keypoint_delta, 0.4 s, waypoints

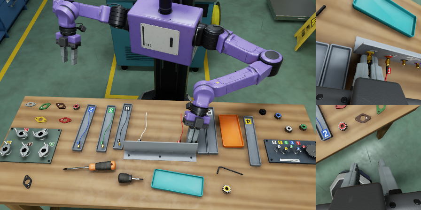R -402 796 901, -13 93 -35, -94 0 34, 38. L 128 911 539, -22 75 -62, -97 -25 5, 8. Base. Camera 950, 0 78 63, 100 0 0

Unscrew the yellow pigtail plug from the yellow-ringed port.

R499501499499499501499499501 L555539499408408501375428503 B500500499
